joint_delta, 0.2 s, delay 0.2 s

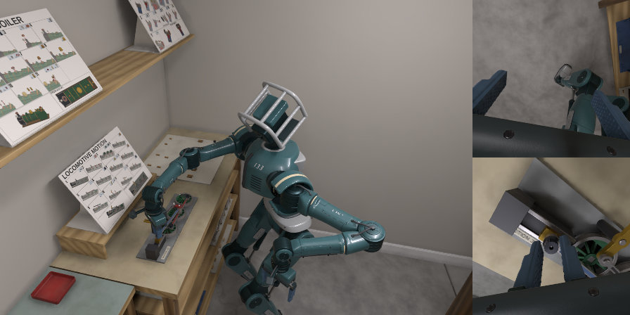R joints 88 -6 -84 45 -96 93 -144, 559 44 82, 0 -1 -100, 27 -96 1, 23. L joints 90 122 -101 141 -99 83 -135, 189 420 33, 0 0 -100, 42 -91 0, 110. Torso joints 360. Base. Camera 638 1092 1107, -32 -78 -54, -93 36 2

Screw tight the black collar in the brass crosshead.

R502503496505506497315488 B500500500
